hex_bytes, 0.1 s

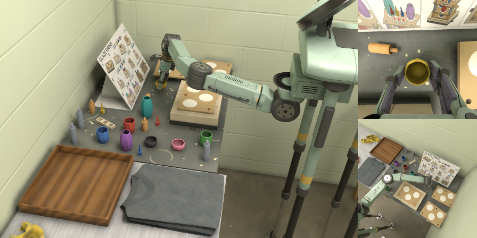R -56 1104 1825, -20 98 4, 19 0 98, 56. Base. Camera 1158, 2 59 81, 100 -3 0

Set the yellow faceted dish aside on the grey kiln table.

7FC8018148008008009D3800800800
